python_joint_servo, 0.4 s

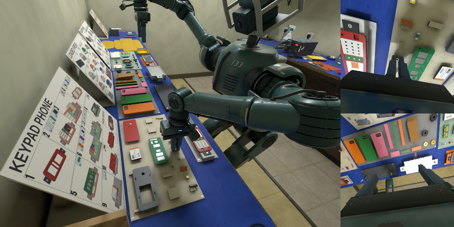R joints 152 49 -131 83 -55 105 -156, 433 -348 280, 0 0 -100, 0 -100 0, 110. L joints 117 49 -121 114 -78 74 -30, 414 210 19, 0 0 -100, 100 1 0, 8. Torso joints 246. Base. Camera 580 596 480, -27 -76 -59, -95 30 5
right.servo_j([2.647, 0.848, -2.292, 1.446, -0.960, 1.826, -2.716])
right.gripper.move(0.110)
left.servo_j([2.034, 0.850, -2.105, 1.998, -1.362, 1.288, -0.525])
left.gripper.move(0.008)
torso.move(0.246)
base.move(0.000, 0.000, 0.000)

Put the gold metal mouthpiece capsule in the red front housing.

right.servo_j([2.648, 0.849, -2.292, 1.447, -0.960, 1.826, -2.715])
left.servo_j([2.089, 0.913, -2.087, 2.072, -1.340, 1.340, -0.510])
left.gripper.move(0.006)
